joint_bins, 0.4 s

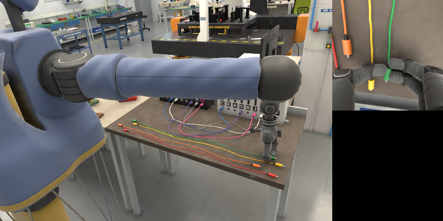R joints 95 74 -119 93 -70 -5 104, 623 -712 5, -4 -10 -99, 100 7 -5, 3, tips 0 -13 158, 15 11 158, -15 13 160. Torso joints 791. Base. Camera -346 -898 779, 70 55 -47, 57 -81 -10

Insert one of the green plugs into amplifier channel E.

141 135 137 142 114 125 95 0 128 128 128 128 128 128 128 128 128 128 128 128 128
